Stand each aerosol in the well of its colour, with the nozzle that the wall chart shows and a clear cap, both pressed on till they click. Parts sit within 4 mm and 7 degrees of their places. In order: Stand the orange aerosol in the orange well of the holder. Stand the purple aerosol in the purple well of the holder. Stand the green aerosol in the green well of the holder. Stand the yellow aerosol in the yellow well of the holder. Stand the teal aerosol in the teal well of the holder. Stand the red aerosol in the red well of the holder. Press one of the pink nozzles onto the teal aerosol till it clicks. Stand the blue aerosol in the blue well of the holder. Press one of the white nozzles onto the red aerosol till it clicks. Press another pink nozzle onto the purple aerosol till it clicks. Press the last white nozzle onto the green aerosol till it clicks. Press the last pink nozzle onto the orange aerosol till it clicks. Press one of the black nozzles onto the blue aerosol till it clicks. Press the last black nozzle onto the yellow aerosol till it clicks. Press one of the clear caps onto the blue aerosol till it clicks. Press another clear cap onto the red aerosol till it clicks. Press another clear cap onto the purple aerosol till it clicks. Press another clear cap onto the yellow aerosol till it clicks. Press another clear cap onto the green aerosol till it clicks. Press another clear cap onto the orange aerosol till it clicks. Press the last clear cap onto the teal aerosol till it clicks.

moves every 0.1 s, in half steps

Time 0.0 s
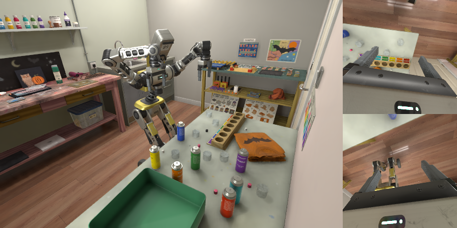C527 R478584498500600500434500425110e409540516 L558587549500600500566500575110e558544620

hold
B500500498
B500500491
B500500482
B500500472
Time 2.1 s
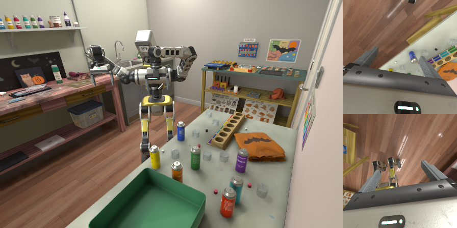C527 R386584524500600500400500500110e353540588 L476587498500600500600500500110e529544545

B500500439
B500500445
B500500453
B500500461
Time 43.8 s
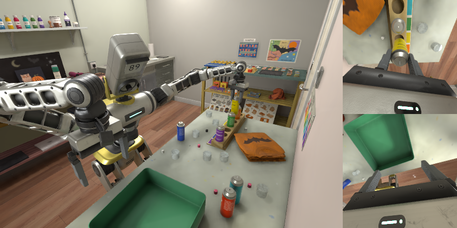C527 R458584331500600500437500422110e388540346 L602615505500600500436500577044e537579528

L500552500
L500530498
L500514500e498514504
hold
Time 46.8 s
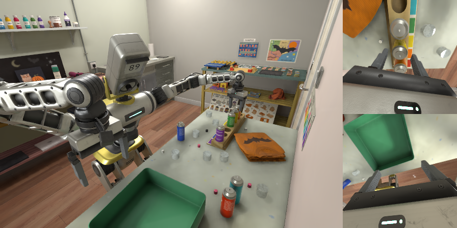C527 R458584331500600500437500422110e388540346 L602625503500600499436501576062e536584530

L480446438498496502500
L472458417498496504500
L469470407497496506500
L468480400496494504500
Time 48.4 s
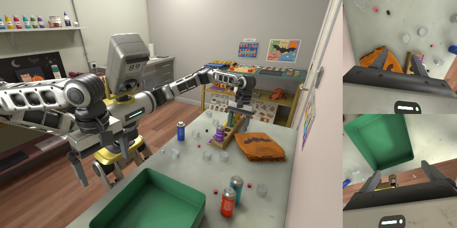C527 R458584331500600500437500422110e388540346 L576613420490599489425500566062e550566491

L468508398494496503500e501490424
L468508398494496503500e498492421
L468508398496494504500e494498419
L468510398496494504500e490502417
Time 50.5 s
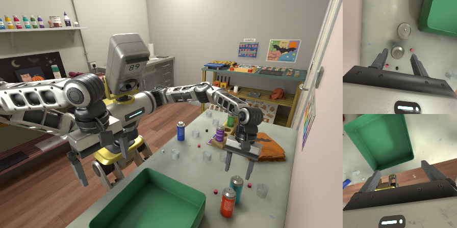C527 R458584331500600500437500422110e388540346 L558625362485597479418500557062e541573441

L507550495
L502562498
L500550500
L500528500
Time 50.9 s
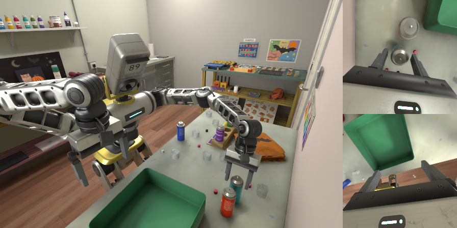C527 R458584331500600500437500422110e388540346 L559635361485597479419500558062e542578440

L500510500
L500504500
hold
L500500500500500500466
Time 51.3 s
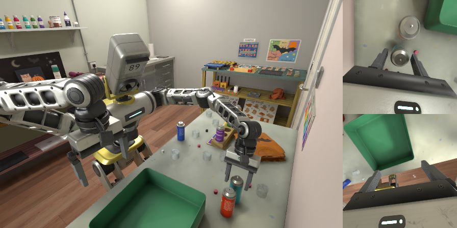C527 R458584331500600500437500422110e388540346 L559636361485597479419500558061e542579441

hold
hold
hold
L500492502
L501482508
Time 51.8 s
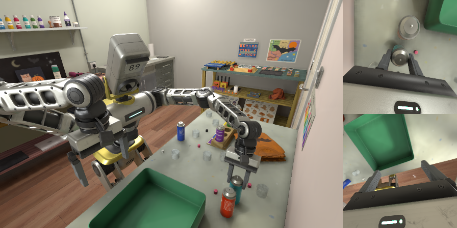C527 R458584331500600500437500422110e388540346 L559636362485597479419500558044e542579441

L506462525
L513444552
L517434574e527454573
L518438584e522452583
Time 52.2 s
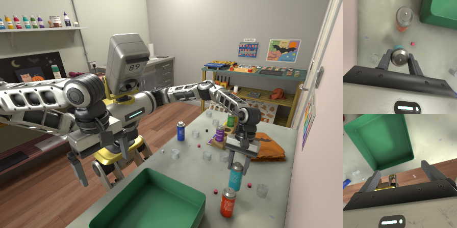C527 R458584331500600500437500422110e388540346 L561627369486597479419501558044e546572452

L519444588502500502500
L521448593
L521452593
L521456595
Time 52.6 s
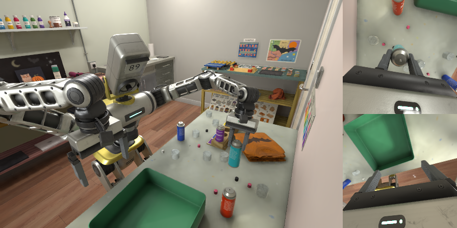C527 R458584331500600500437500422110e388540346 L566614391485597479418500558044e549565471

L521458595
L521460595
L521464596
L522466599e490498577
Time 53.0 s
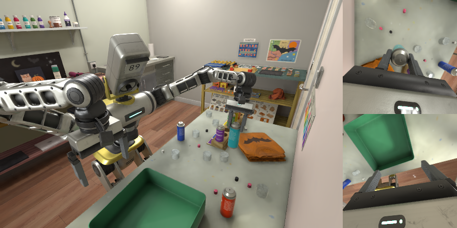C527 R458584331500600500437500422110e388540346 L569606409485597479418500558044e549564489

L522470599e487500573
L522474599
L522478601
L522482601
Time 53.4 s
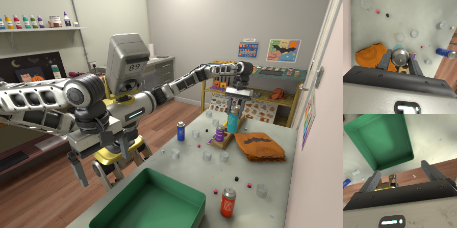C527 R458584331500600500437500422110e388540346 L574600431485597479418500558044e546566504

L522488603
L524494603
L524506603
L522518601
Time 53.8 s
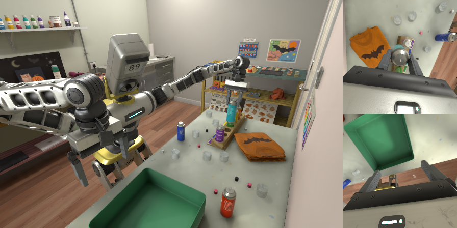C527 R458584331500600500437500422110e388540346 L580598457485597479418500558044e542572517

L521534595e477532550
L520552584
L516568566
L510582545
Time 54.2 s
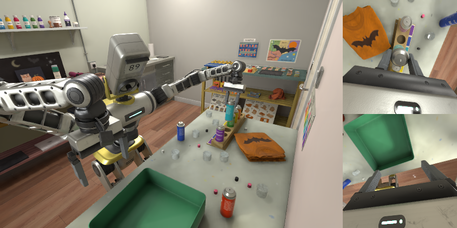C527 R458584331500600500437500422110e388540346 L584609475485597479418500558044e538580527

L506576525
L503558510
L500538502
L500520500
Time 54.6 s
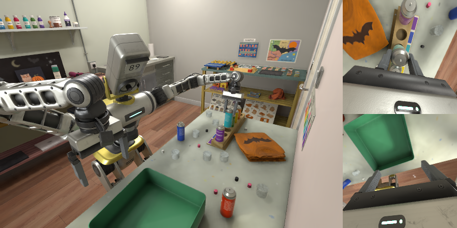C527 R458584331500600500437500422110e388540346 L584622478485597479419500558044e536585531

L500508500
L500502500
hold
hold
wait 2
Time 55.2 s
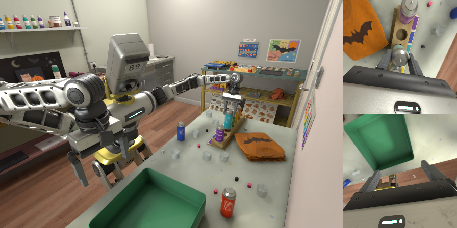C527 R458584331500600500437500422110e388540346 L584623478485597479418500558044e536586531

L498510500
L498524500498500500500
L500538502
L500546502
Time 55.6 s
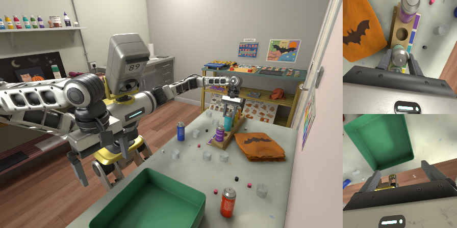C527 R458584331500600500437500422110e388540346 L584630478485596478418500558044e535587532

L500540500
L500530500
L500516500
hold
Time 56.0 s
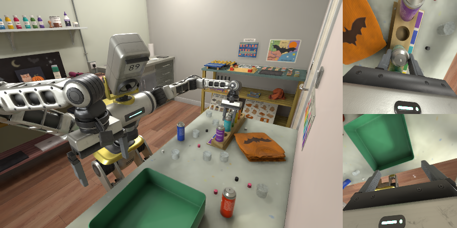C527 R458584331500600500437500422110e388540346 L584635478485596479418500558044e534589532

hold
L500502500500500500518
hold
hold
hold
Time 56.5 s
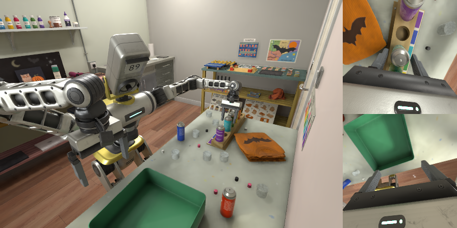C527 R458584331500600500437500422110e388540346 L584635478485597479418500558062e534589532

L500496500
L500478500
L500456498
L499438492500498500500
